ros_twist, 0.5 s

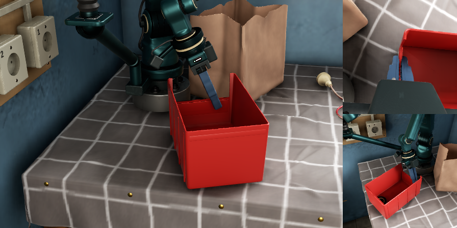R 160 -125 784, 36 14 -92, 37 -93 1, 3. Camera 305 -1090 1241, -22 87 -45, 97 24 -2

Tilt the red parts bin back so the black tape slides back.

twist: {linear: {x: 0.000, y: 0.001, z: -0.005}, angular: {x: -0.01, y: 0.00, z: 0.01}}
gripper: {position: 0.043}
